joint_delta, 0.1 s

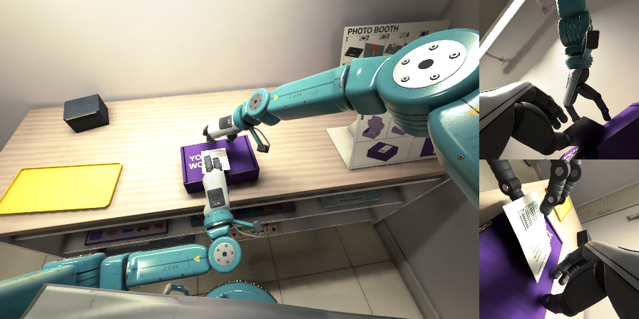R joints 103 -3 -135 66 -8 11 83, 569 97 85, 40 11 -91, -12 99 7, 29, tips 17 26 125, 21 69 126, 4 69 125. L joints 24 19 -76 106 -79 -96 91, 442 96 111, 84 25 -48, -44 -20 -87, 15, tips 15 -32 124, 21 -62 125, 4 -62 125. Torso joints 278. Base. Head 5 54. Camera 150 5 564, 58 5 -81, 8 -100 0

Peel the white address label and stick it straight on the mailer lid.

R481504508486495506489505t501495501i500500500m500500500 L491604505608541521516499t500499500i500500500m500501500 B500500500 E500500
